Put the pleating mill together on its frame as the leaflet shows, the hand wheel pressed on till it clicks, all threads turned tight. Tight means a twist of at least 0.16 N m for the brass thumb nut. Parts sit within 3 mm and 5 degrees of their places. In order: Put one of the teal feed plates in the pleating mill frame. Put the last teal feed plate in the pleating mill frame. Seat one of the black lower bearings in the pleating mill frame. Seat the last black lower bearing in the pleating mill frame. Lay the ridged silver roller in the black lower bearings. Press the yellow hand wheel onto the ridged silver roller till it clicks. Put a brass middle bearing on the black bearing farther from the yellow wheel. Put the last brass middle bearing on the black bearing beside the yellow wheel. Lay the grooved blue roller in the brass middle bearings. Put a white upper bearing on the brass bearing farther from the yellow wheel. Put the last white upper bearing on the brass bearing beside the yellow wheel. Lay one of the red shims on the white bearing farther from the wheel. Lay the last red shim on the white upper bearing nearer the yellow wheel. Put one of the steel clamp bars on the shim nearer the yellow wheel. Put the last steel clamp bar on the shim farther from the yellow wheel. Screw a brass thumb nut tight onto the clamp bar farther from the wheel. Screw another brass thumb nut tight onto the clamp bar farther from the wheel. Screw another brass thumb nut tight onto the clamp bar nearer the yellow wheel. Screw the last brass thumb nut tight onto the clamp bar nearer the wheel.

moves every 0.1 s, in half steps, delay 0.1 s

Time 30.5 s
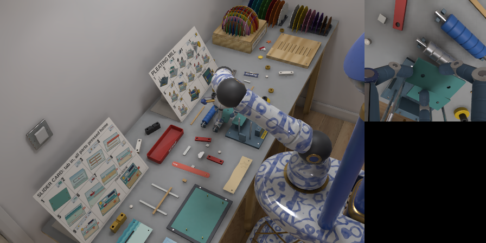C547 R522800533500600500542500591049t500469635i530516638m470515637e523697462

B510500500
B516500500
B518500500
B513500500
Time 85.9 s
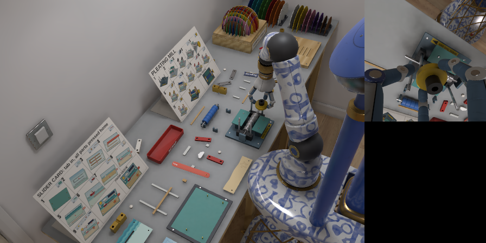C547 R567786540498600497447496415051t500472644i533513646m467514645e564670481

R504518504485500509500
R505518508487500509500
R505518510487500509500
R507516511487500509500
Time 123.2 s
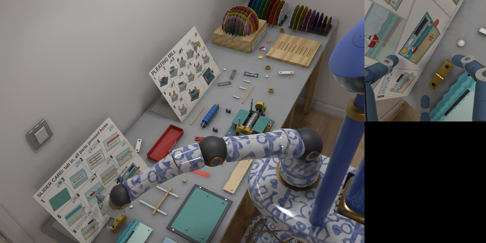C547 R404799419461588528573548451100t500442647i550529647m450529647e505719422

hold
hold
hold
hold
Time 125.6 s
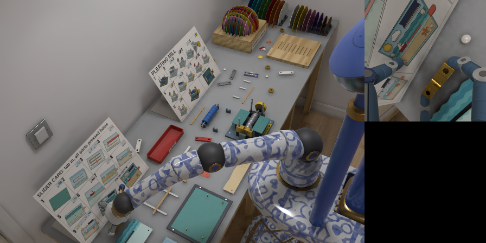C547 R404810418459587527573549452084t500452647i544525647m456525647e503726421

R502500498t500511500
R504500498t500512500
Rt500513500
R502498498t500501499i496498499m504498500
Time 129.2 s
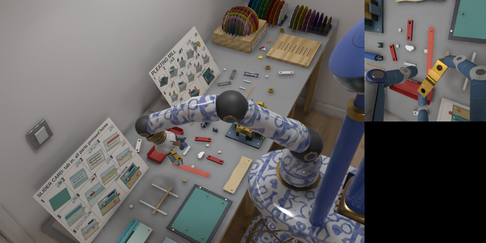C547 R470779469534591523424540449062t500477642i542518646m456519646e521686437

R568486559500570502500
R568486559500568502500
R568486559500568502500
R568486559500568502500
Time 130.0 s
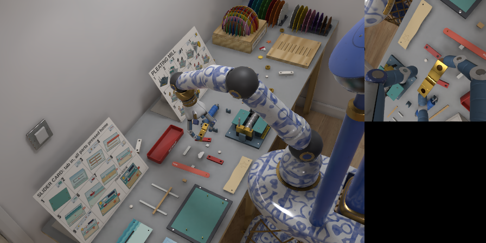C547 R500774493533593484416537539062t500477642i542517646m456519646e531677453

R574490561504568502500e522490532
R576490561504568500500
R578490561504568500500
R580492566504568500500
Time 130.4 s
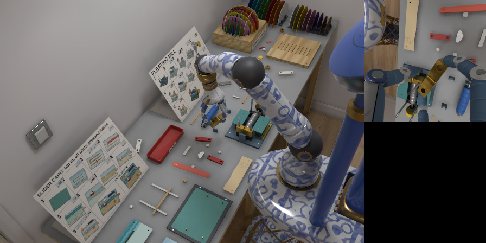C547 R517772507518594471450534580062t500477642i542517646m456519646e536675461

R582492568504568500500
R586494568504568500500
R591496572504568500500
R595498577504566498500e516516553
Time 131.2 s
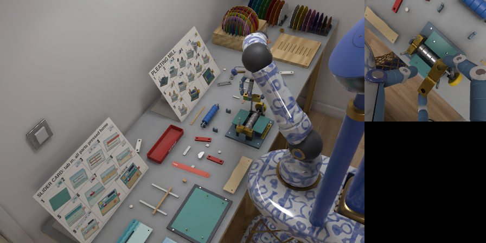C547 R555772538487595472540531586062t500477642i542517646m456519646e546679483

R517520513502512498500
hold
hold
hold
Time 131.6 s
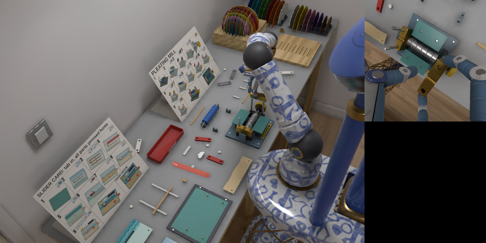C547 R561777543485595474551530581062t500477642i542517646m456519646e547682489

hold
R500498502491500507500
R500500506481500515500
R503502510477502516500
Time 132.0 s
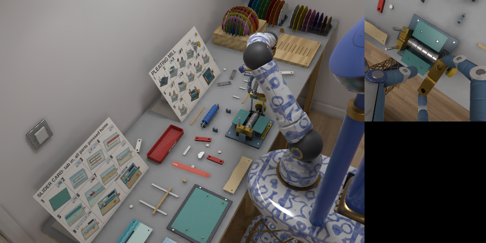C547 R560777542483595472550533580062t500477642i542517646m456519646e548683490

R501502508479502517500
R502500504487502511500
hold
hold
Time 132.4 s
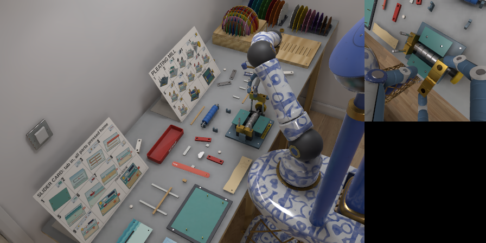C547 R561777544473587459547549574062t500477642i542517646m456519646e553689499

hold
hold
hold
R500500498
R500504500500500502500
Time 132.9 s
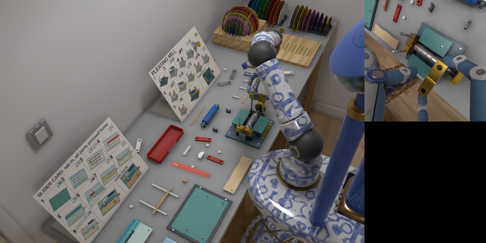C547 R561777544472587459547549574062t500477642i542517646m456519646e553689499

R502508500
R502508500502500502500
R502508500
R500508500
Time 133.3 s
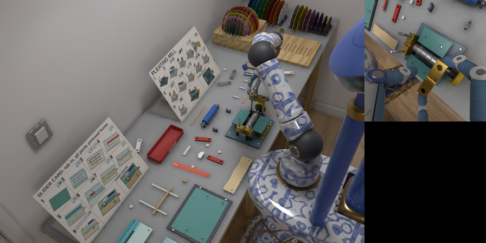C547 R561779544471587460546550574062t500477642i542517646m456519646e553690500

R500508500
R500508500
R500508500500500500500
R500508500
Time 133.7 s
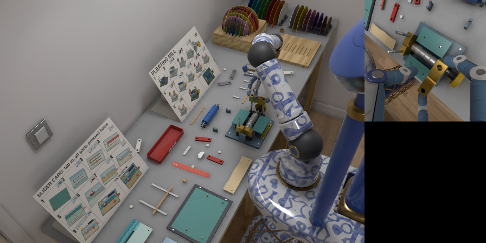C547 R561782544471587460546549574062t500477642i542517646m456519646e553691500

R500508500
R500508500
R502506500
hold
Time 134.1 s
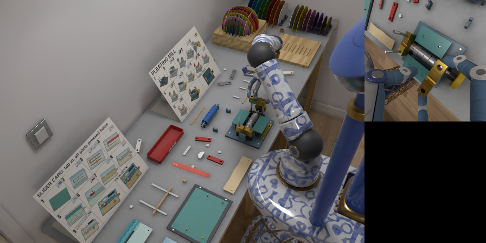C547 R561784544471587460546550574062t500477642i543517646m456518646e553692501

R500502500
hold
hold
R500496500
R500508500
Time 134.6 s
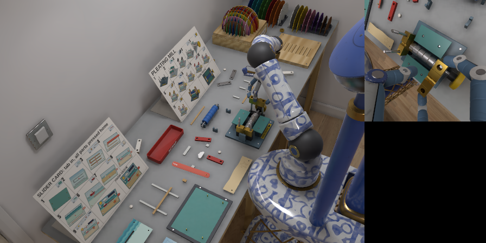C547 R561784544471587460546550574062t500477642i542517646m456518646e553692502

R500530500
R500550500e491528517
R500560500e491534519
R500552500e495528516
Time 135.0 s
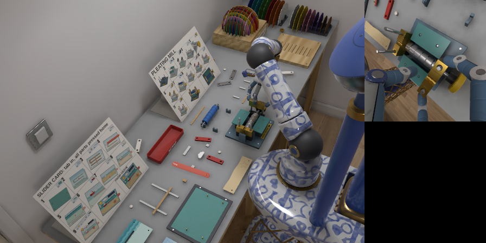C547 R561791544471587459546550574062t500477642i542517646m456518646e552696504

R500534500e497518510
R500516498
hold
R500500500
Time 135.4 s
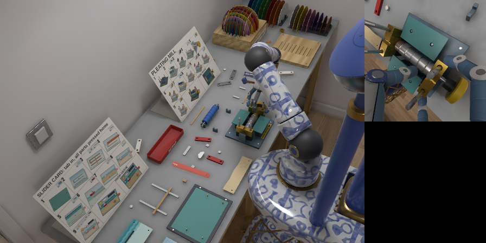C547 R561799544471587459546550574062t500477642i542517646m456518646e551700507

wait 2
Rt500498501i483494497m518494498
Rt500487503i491499499m509498499
Rt500473504i503506500m498505500
Rt500469503i509509500m494510500
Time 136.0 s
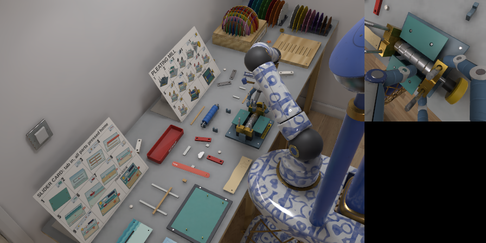C547 R561799544471587460546550574065t500473644i543517646m456518646e551700507

Ri509510500m493509500
Ri506508500m495508500
Ri501504500m499503500
hold
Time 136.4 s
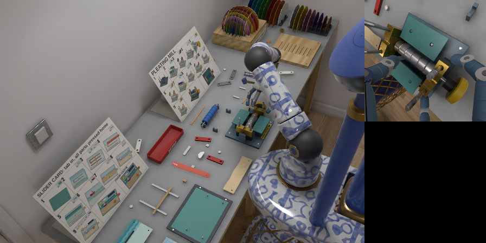C547 R561799544471587460546550574100t500443647i551528647m449529646e551700507

Rm501499500
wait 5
R500500498
hold
hold
R500474500
R500446500
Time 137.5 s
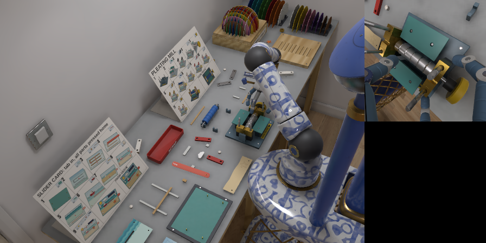C547 R561799543471587460546550574100t500442647i551529647m450529646e551700506

R500430500
R498428500t500502500i498499500m503498500
R496426502500496500500t500508500i493496500m508496500
R488430503502488498500t500511500i490494500m511494500
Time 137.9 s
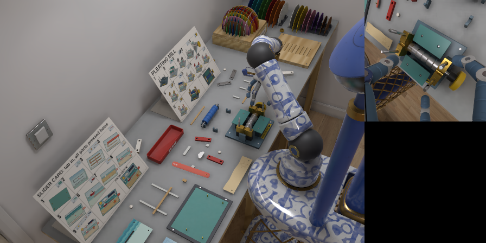C547 R561784544471587460546549574098t500443647i550529647m451528646e552693502

R453448509506470496500t500509500i490494500m511494500e474488474
R417468514510452495500t500506500i490494500m510494500
R401490517515442493500t500507500i490494500m509495500
R405508518516436495500t500510500i496497500m504497500
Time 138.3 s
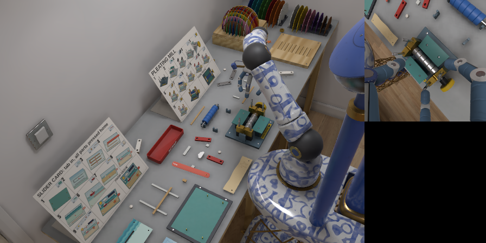C547 R549774546485590460526543587071t500454647i538522647m464521646e548689496

R411520516518436497500t500505500i495497500m503498500
R413524514520436499500t500505500m502499500
R419530513520436503500t500505499i491495498m508495498
R423534513520436505500t500502500i499500500m501499500
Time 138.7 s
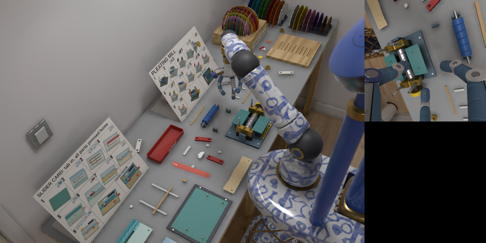C547 R530779550504595470483530594058t500463647i532518647m468518646e538693492

R425542513520436507500i501501500e463518479
R427550513517436509500e465522482
R431562511517436511500
R439574510515438513500
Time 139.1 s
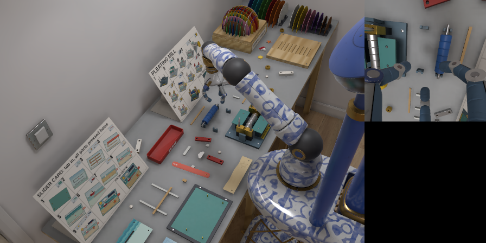C547 R514789553509599486439517578055t500464647i531518646m469517646e530697489

R458576505513450511500
R476570502509464509500
R490542501506480506500
hold
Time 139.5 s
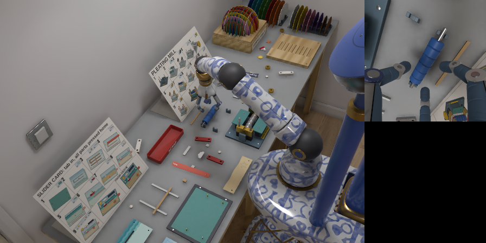C547 R506804554506600496416507553056t500464647i531518646m469517646e527703489

R502500500
hold
hold
hold
R498516498
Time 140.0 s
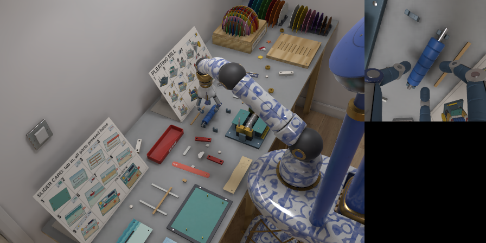C547 R506805555505600497415506553056t500464647i531518646m469517646e527703489

R496532498
R498540500
R500538500500500502500
R500530500
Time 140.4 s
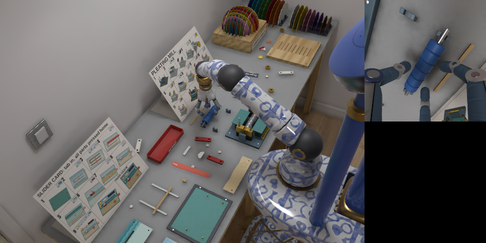C547 R505809554505600497415506553056t500464647i531518646m469517646e526706491

R500522498
hold
R500502500
hold
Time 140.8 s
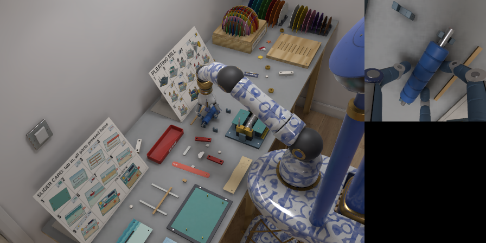C547 R505815554504600497415505553056t500464647i531518646m469517646e526708492

hold
Rt500503500i498499500m502499500
Rt500509500i493496500m507496500
Rt500512500i490494500m510495500
Rt500508500i490494500m510495500
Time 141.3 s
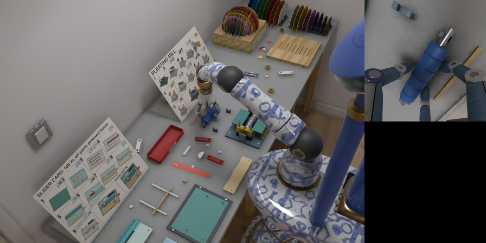C547 R505815554504600497415505553050t500468647i529517646m471516646e526708492

Rt500503498i498498498m503498498
Rt500508496i494495496m506494496
Rt500513494i490492494m510491494
Rm509491495
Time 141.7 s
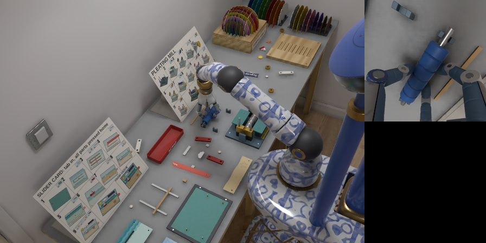C547 R505815554504600497415505553039t500471647i523514646m478515646e526708492

Rt500514495i491491496m509490496
Ri494491497m507490496
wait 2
Ri496490497m506489496
R500496500
R500486500m505489496
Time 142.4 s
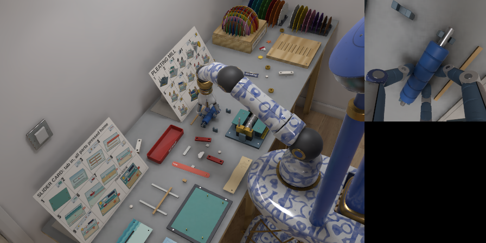C547 R505815554504600497415505553035t500471646i519513644m480514645e526708492

R502470498
R504448496i497490497m504489497
R513428493
R537414484e520436467
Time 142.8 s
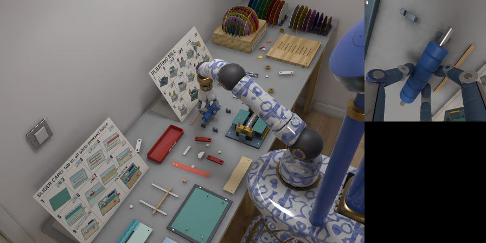C547 R506807554504600497415505553035t500471647i519513645m480513645e527704490

R564412470
R581418461498498498500i498490498m503488497
R591428458
R595440454
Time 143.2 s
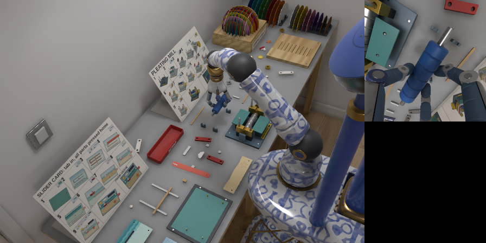C547 R520790547504600498415504552035t500471647i520512645m480513645e534688482

R601448453
R604466451
R602488451
R583524459i491494495m510494495e525482490
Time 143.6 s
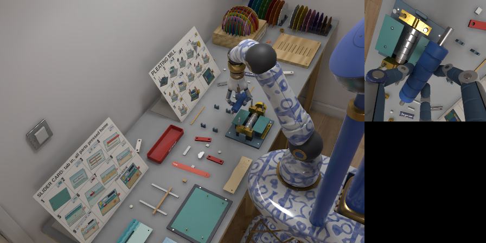C547 R538781539504600498415504552035t500470647i519512645m480512645e547673473

R560554472
R531564486
R510556495500500498500i494491497m506492497
R502532498i494492497m506492497
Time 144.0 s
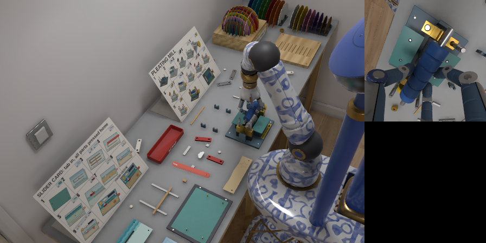C547 R552792532504600497415505552032t500471647i516514643m484514644e549672474

R500510500
hold
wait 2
R500502500
R500506502
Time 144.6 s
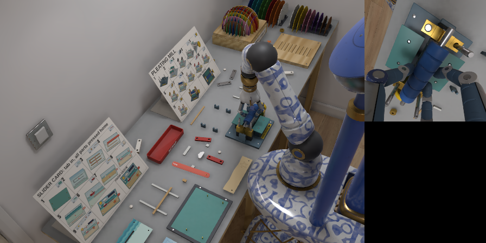C547 R552795532505600497415506552031t500471647i516514644m484514644e548674477

R500508502
R500508502
R500508500
R498508500
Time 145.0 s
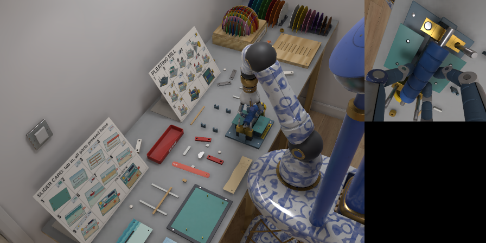C547 R552797533505600497415506552031t500471647i516514644m484514644e548675478

R498508500
R500508500
R502508500
R502508500
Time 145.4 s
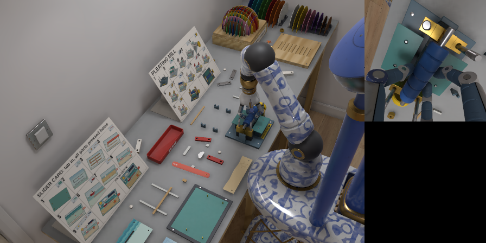C547 R551799533505600497415506552031t500471647i516514644m484514644e547676479

R500508500
R500508498
hold
R500500500
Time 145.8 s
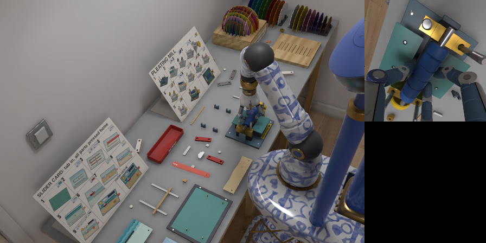C547 R552801533505600497415505552031t500471647i516514644m484514644e546677480

hold
hold
R500500500i494493497m506493497
Rt500509497i498495499m502495499
Rt500502499i506500501m494500501
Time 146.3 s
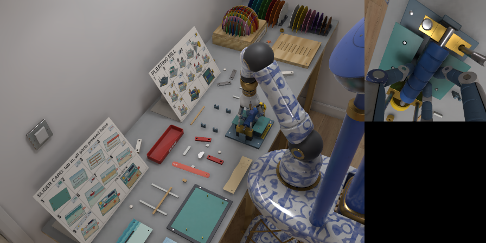C547 R551801533505600497415506552031t500471647i516514644m484514644e546677481

Rt500496500i511503502m489503502
Rt500496500i512503502m488503502
Rt500496500i511502502m489502502
Rt500499500i505501501m495501501
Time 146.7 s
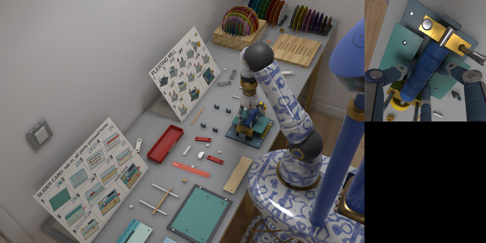C547 R551801533505600497415505552047t500467647i526516646m474516646e546677481

Ri501500500m499500500
hold
hold
hold
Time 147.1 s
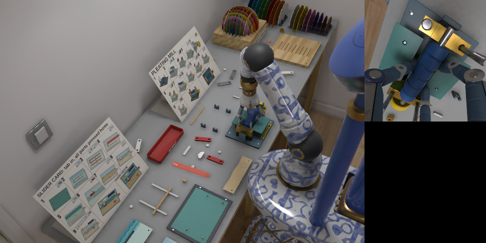C547 R551801533505600497415505552051t500467647i529517646m471517647e546677481

R500476500
R500452500
R500436498
R498434500t500497500i502501500m498501500
